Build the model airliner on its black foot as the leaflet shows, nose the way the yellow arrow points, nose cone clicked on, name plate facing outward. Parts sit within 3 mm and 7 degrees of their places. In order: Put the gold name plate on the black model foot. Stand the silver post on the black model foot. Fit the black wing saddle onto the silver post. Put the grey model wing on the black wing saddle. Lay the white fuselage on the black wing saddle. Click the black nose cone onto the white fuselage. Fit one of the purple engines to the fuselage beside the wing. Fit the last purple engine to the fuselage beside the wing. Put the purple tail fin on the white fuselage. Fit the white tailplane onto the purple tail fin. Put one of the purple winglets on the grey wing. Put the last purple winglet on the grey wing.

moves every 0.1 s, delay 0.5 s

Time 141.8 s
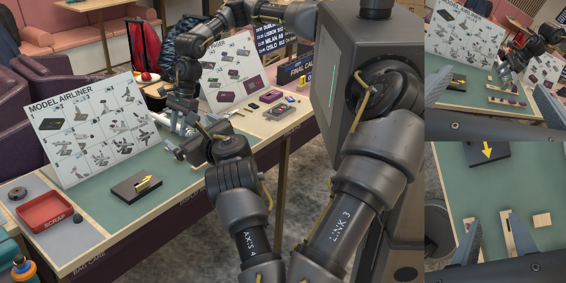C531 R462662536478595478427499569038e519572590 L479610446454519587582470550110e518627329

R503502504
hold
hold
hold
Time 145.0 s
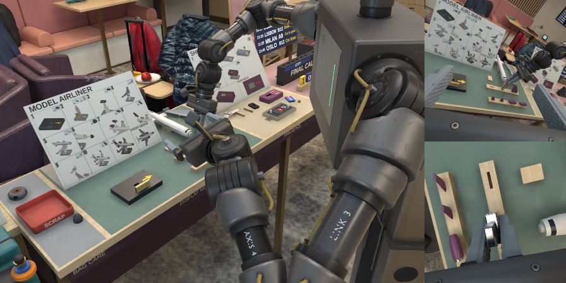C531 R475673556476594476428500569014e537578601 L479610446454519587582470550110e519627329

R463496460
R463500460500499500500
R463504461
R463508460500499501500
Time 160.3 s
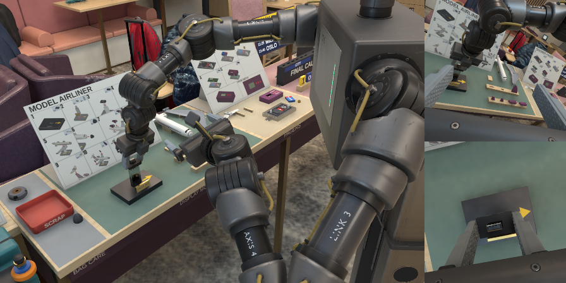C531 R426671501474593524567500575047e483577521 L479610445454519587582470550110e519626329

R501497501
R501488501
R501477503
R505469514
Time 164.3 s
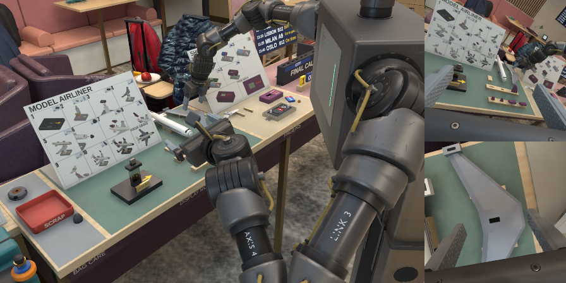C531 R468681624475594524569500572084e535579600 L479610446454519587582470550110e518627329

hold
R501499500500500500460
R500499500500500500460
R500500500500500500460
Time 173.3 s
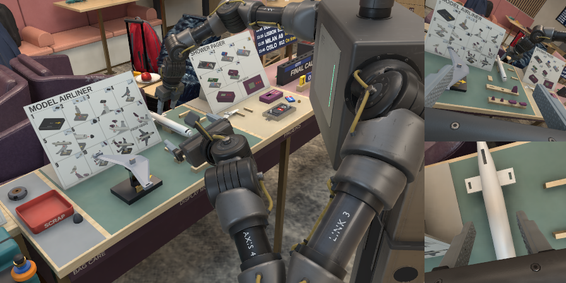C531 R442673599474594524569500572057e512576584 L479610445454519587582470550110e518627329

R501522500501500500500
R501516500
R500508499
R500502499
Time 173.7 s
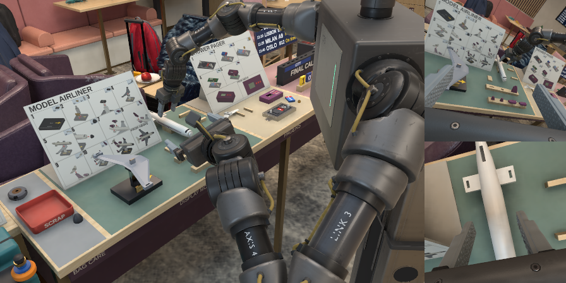C531 R442677599474593524569500572057e511578583 L479610446454519587582470550110e518627329

R500500500
R500500500500500500460
R500500500500500500460
R500500500500500500460
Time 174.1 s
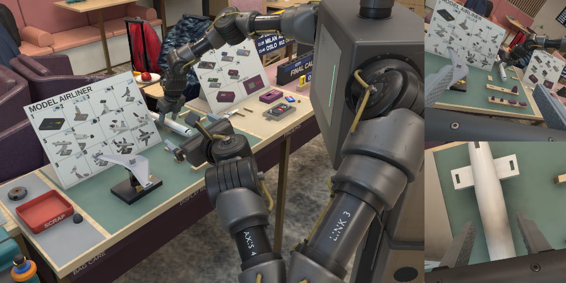C531 R442687599474593525569500572057e510585580 L479610446454519587582470550110e518627329

R501500500500500500460
hold
hold
R500498500
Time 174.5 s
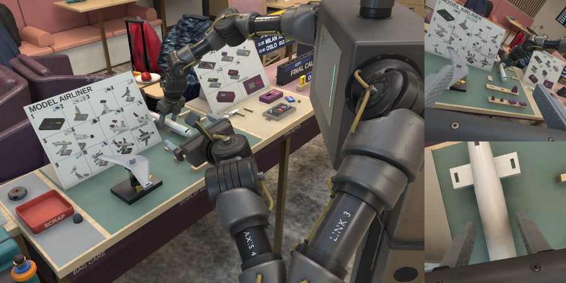C531 R442688599474593525569500572049e510586580 L479610446454519587582470550110e518627329

R500492500
R500483499
R505473493
R512466486
R518461477e516468517
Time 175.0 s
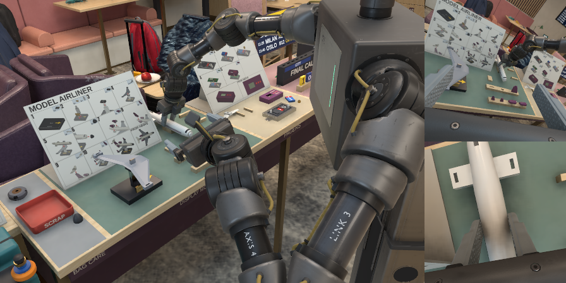C531 R442688599474593525569500572035e510586580 L479610446454519587582470550110e518627329

R520459471e515468515
R519459466e511472510
R517461463e507476505
R512463460e502478500
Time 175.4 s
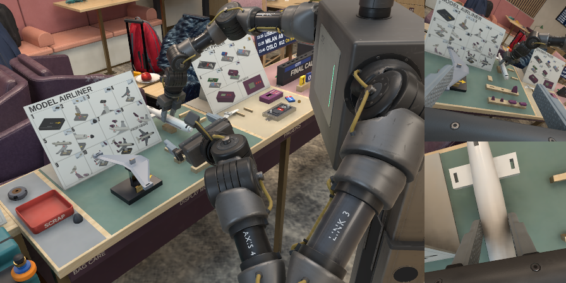C531 R443680597474593525569500572035e511581582 L478610446454519587582470550110e518627329

R509465458500497500500e497479496
R505468455500492500500
R501473455500486499500
R497480459499483499500
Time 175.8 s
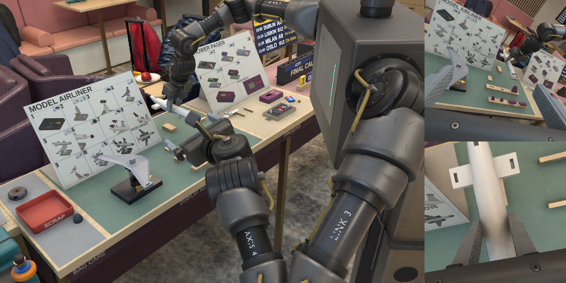C531 R452664585474593525569500572035e518569589 L479610446454519587582470550110e519627329

R495485464499482500500
R493489467500481500500
R492491467500481500500
R490493466500481500500e489493489
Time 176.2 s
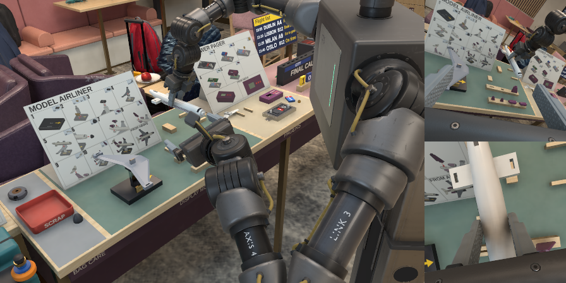C531 R456650568472593523563500577035e517560588 L479610446454519587582470550110e519627329

R488494466500481500500
R487496467500481500500
R487499468499481500500
R485500469499481500500
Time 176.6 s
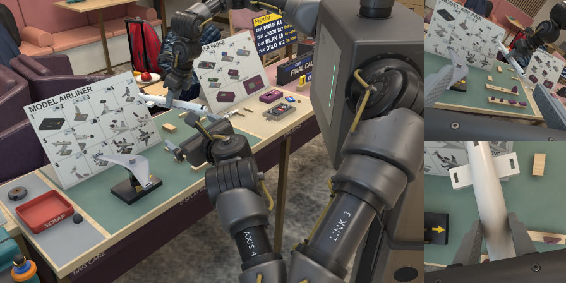C531 R454644553467593515540500591035e515557585 L479610446454519587582470550110e518627329

R484501470500481500500
R484503470500481500500
R484505470500481501500
R483506470500482501500e486504484
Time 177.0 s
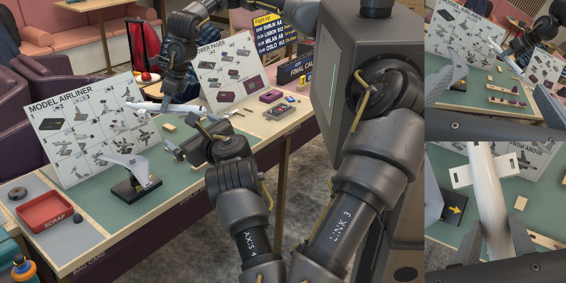C531 R450643539465593505514500599035e510555580 L479610445454519587582470550110e518627329

R482507472500482500500e484503480
R482509473500481500500e486505482
R483511474499481500500e485508480
R483512475499482500500
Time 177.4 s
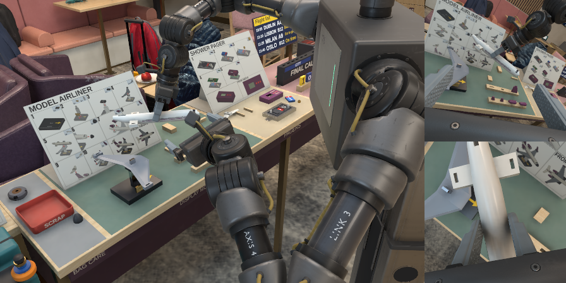C531 R443644526465594495485500599035e504556574 L479610446454519587582470550110e518627329

R483514476500482500500
R483516479500482501500
R484518481500482501500
R489517486500485500500
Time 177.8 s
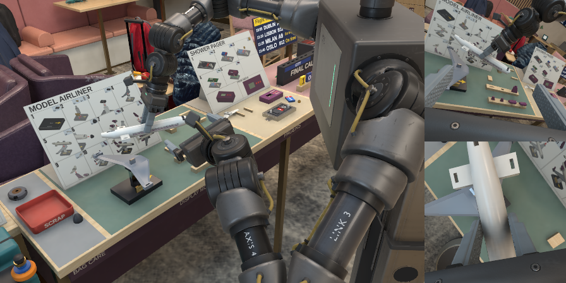C531 R436648514467593486459500591035e498558566 L479610445454519587582470550110e518627329

R493514490500488500500
R497508495
R500502499
hold
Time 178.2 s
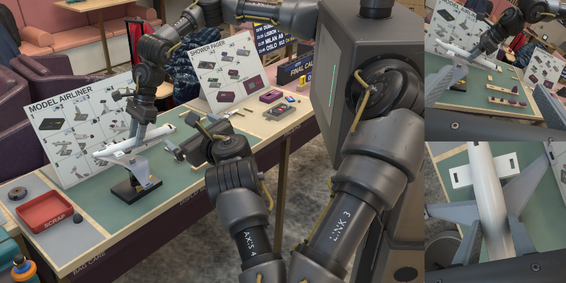C531 R429655504473593477436500577035e492563557 L479610445454519587582470550110e518627329

hold
hold
hold
R501503501
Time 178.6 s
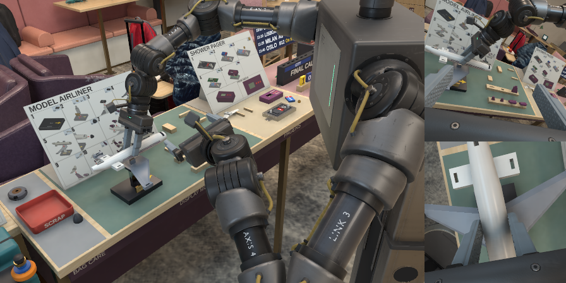C531 R426660500476593473426500567035e489567550 L479610445454519587582470550110e518627329

R502506501
R502506501
R501504501
R500503500
R500503500
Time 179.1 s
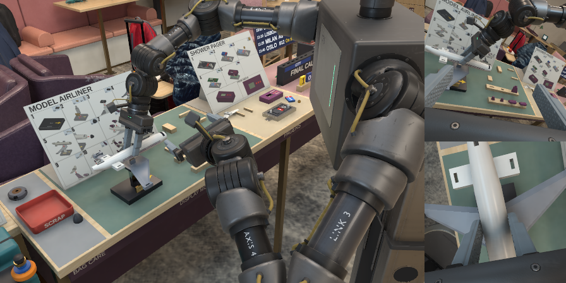C531 R426660500476593473426500567035e489568550 L479610446454519587582470550110e518627329

R500503499
R501503500
hold
hold
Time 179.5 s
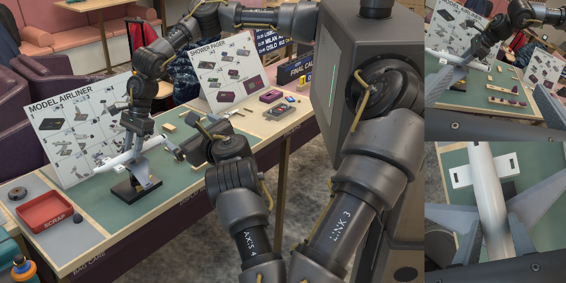C531 R427663500476593473426500567035e489569550 L479610446454519587582470550110e518627329

hold
R500504499499499500500
R500510499499498500515
R501508500500498500500
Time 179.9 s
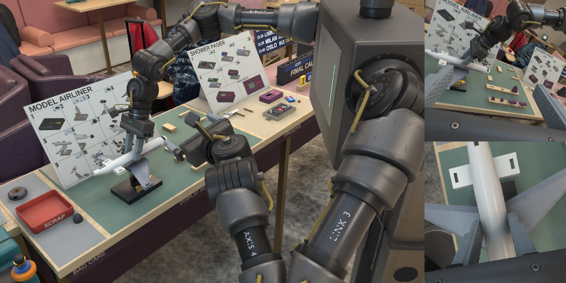C531 R427665500476593473426500567035e489570550 L479610445454519587582470550110e518627329

hold
hold
hold
R500500500
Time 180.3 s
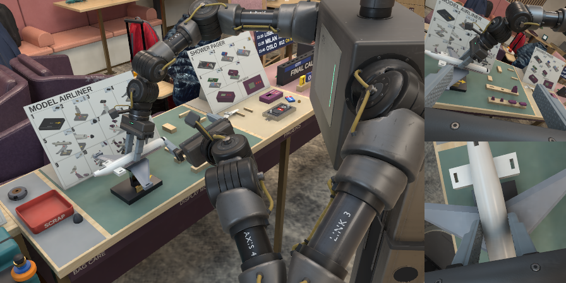C531 R427666500477593472425501566035e489571550 L479610445454519587582470550110e518627329

R500498500
R500488500
R501478502500502500500
R505473508500508501500
R511475514499514501500
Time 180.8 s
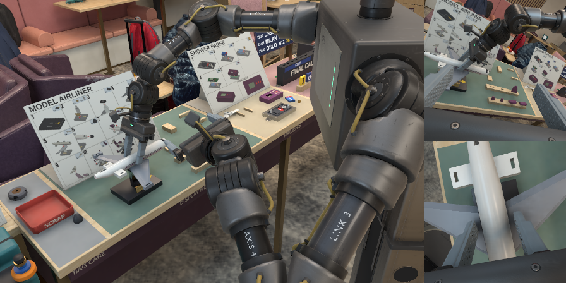C531 R427667500477593472424501565050e489573550 L479610445454519587582470550110e518627329

R515480520499518502500
R516485523499519502500
R517488524499518501500
R518490524499518501500
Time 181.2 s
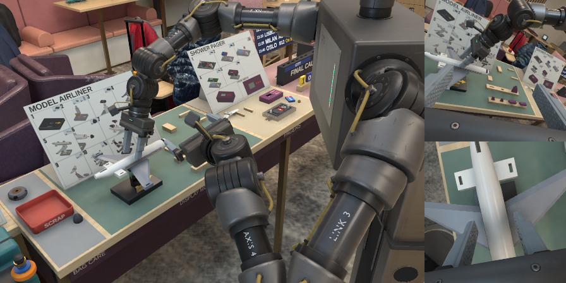C531 R427662501476593473426500567050e490570551 L479610445454519587582470550110e518627329

R518491524499519502500e517491522
R518492526499519502500
R519493526499519501500
R519493526500519501500
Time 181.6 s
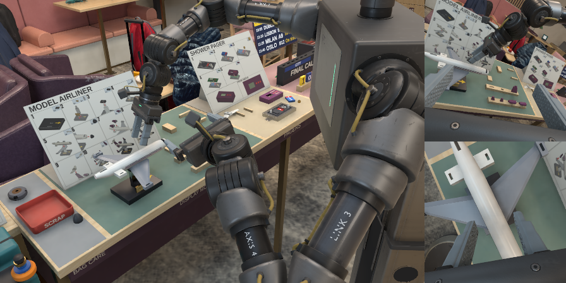C531 R433654510467592479446500584050e495564562 L479610446454519587582470550110e518627329

R519493526500518502500
R519494525500518502500
R519494525500519501500
R519494526501519501500
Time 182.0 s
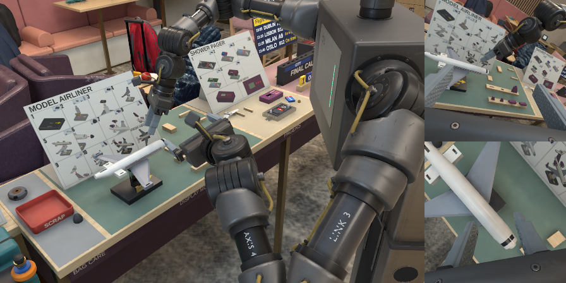C531 R440650520460591487470500596050e502561572 L479610445454519587582470550110e518627329

R520495527501519502500
R520496527501519502500
R520496527501519502500
R520496526501518501500e507492505
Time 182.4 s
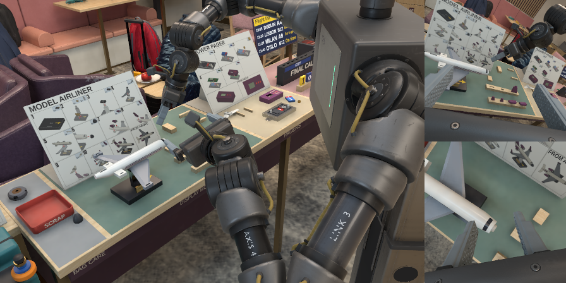C531 R448647532456590498497501600050e508560580 L479610446454519587582470550110e518627329

R520497526501518501500e506493504
R521497526501519501500e506494504
R521498526501519501500e505496503
R521498527502519501500e504494502
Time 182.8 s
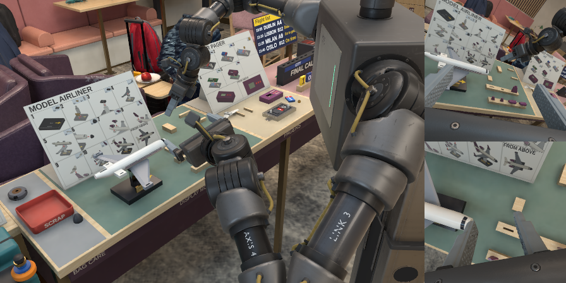C531 R456645543454588512525500597050e513558584 L479610446454519587582470550110e518627329

R521499526502519501500e502491500
R522501526502519501500e501489499
R522503526502519501500e500490498
R521505524502518501500e499491497
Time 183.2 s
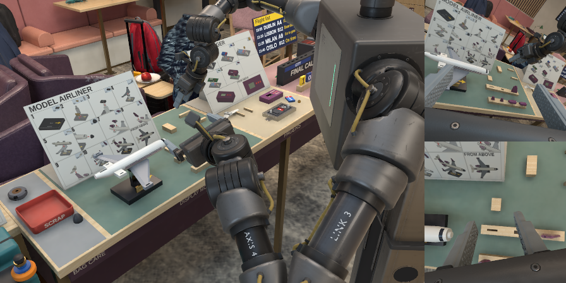C531 R464644555457587524550501587050e516556587 L479610445454519587582470550110e519627329

R516507519501515501500e497496496
R510508513501512500500e494500495
R505506507501507500500
hold
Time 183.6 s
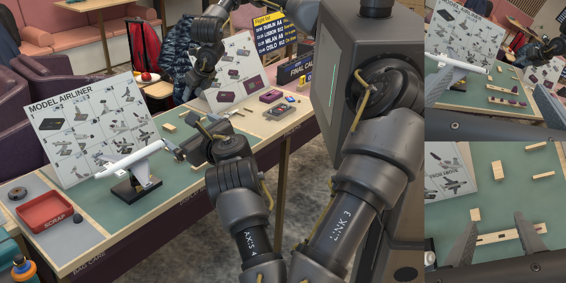C531 R472644566464586537572500570050e518553587 L479610446454519587582470550110e518626329

hold
hold
hold
B502500506
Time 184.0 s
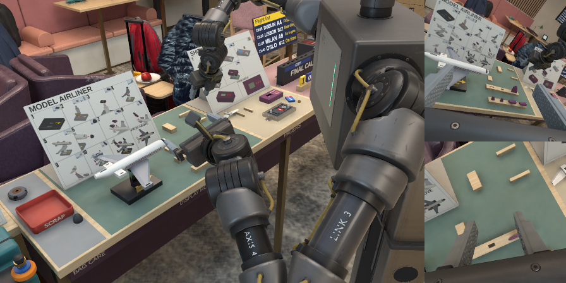C531 R478647574471585545585500553050e517551586 L479610446454519587582470550110e518626329

B504500516
B507500528
R498500498 B511500539
L499500497 B514501549
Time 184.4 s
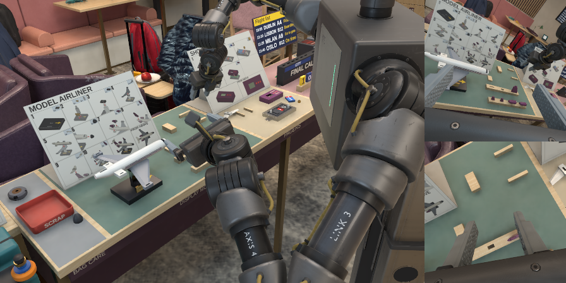C531 R478647574472584545585500553050e517551586 L479610445454519587582470550110e518627329

R498500498 B516501558
B518501566
R500499499 B519501571
B520501575
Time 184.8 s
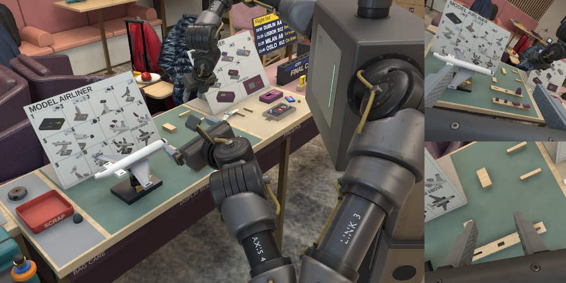C531 R469647568469584544582500558050e509551583 L477610440449519584579470554110e522627326

R500499499 L501500499 B522502579
B522502580
B521502578
B521502575
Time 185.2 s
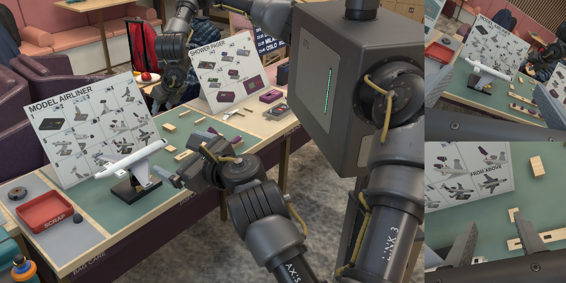C531 R442647543462584537570500571050e481551566 L473610419435519574568470567110e537626316

B520502571
B518501565
B516501558
R501500501 L500500501 B514501550
